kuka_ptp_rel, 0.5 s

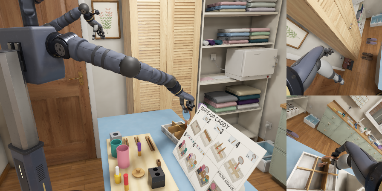R joints 15 75 -35 71 44 -41 63, 468 -689 167, 3 -3 -100, 63 -77 5, 1, tips 10 39 124, 22 53 126, 8 56 125, -10 43 56, -22 42 51. L joints 103 20 -71 87 67 -98 61, 587 45 578, 0 0 -100, -100 0 0, 96, tips 15 12 123, 21 -106 124, 4 -106 125, -13 -107 122, -28 -104 102. Torso joints 916. Base. Camera -602 -1008 632, 82 47 -32, 49 -87 -3

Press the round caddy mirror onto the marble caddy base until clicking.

R: PTP_REL {A1 -0.09, A2 0.02, A3 0.00, A4 0.14, A5 -0.14, A6 -0.01, A7 0.22}
R: GRIP(0.0)
R: SET_thumb({thumb_x 2.0, thumb_y 0.0, thumb_z -0.6})
R: SET_index({index_x 0.6, index_y 2.2, index_z 0.1})
L: PTP_REL {A1 0.14, A2 -0.93, A3 -0.23, A4 -1.34, A5 -0.14, A6 0.16, A7 -0.41}
